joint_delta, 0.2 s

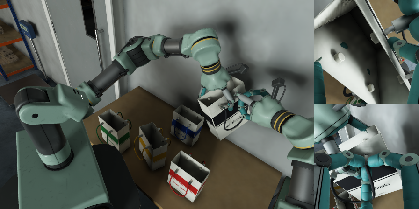R joints 91 33 -54 79 -77 74 -111, 585 -41 1393, 15 95 -27, 80 -28 -53, 7, tips 0 -12 131, 10 5 131, -10 6 132. L joints 114 17 -76 82 -126 113 -64, 572 12 1338, 42 -20 -88, -12 -98 16, 69, tips 0 46 146, 32 -26 146, -35 -23 146. Torso joints 453. Base. Camera 91 -340 1801, 38 63 -68, 88 -47 6

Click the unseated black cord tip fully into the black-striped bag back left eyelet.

R498489496506496490510497t500515487i478488480m522488480 L507490494491502501484485t500492499i494511498m510508498 B500500500
